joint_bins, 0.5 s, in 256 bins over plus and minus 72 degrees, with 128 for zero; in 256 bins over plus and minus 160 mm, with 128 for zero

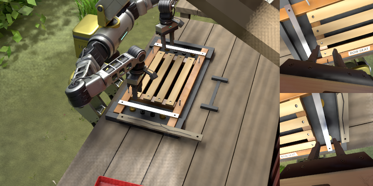R joints 123 73 -99 137 -67 98 -115, 277 -254 969, 0 0 -100, 0 -100 0, 42. L joints 106 53 -81 139 107 -93 58, 288 148 970, 12 -7 -99, -49 -87 0, 43. Torso joints 322. Base. Camera 770 -1477 2130, -27 70 -66, 93 36 -1

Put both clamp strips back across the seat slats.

128 128 128 128 128 128 128 98 130 157 125 127 135 115 145 100 128 128 128 128
